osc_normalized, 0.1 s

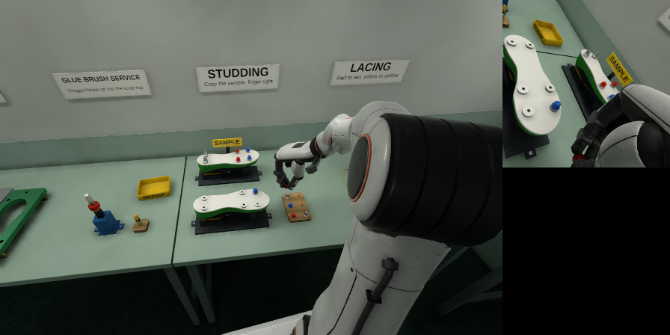R 557 -117 171, 1 -2 -100, 83 56 0, 4, tips 21 53 177, 33 78 178, 9 79 178, -14 58 86, -30 57 78. Base. Camera 23 137 761, 73 -17 -67, -22 -97 0

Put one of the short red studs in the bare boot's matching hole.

[-0.013, 0.104, 0.037, 0.000, -0.001, 0.313, 1.00, 0.000, 0.000, 0.000, 0.000, 0.000, 0.000, 0.000, 0.000, 0.000, 0.000, 0.000, 0.000, 0.000, 0.000, 0.000, 0.000, 0.000, 0.000]
